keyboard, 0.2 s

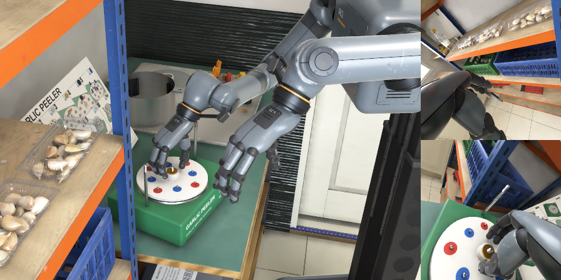R -69 838 1165, 0 100 0, -79 0 -62, 42, tips 16 17 124, 26 76 125, 6 76 125, -13 40 66. L 87 573 783, 0 100 1, 81 -1 59, 96, tips 17 13 122, 29 -106 123, 6 -107 125, -18 -107 121. Base. Camera 958, 2 54 84, 100 -3 0

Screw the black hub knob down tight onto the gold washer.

R> r2
